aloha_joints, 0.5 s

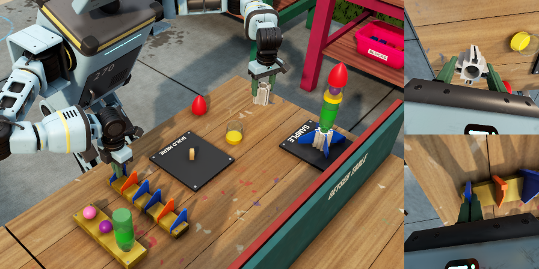R joints 117 65 -100 131 -98 82 -18, 379 -272 44, 0 0 -100, 100 -9 0, 2. L joints 125 46 -94 91 94 -90 20, 560 280 134, 1 0 -100, -41 -91 0, 58. Torso joints 390. Base. Camera 1185 -928 1105, -44 60 -66, 80 61 2
[2.175, 0.809, -1.640, 1.582, 1.642, -1.577, 0.346, 0.53, 2.034, 1.134, -1.747, 2.293, -1.710, 1.427, -0.313, 0.02, 0.390, 0.000, 0.000, 0.000]

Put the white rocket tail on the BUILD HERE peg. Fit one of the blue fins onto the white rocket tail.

[2.149, 0.560, -1.607, 1.589, 1.643, -1.577, 0.446, 0.50, 2.025, 1.132, -1.752, 2.290, -1.718, 1.420, -0.314, 0.03, 0.393, 0.000, 0.000, 0.000]
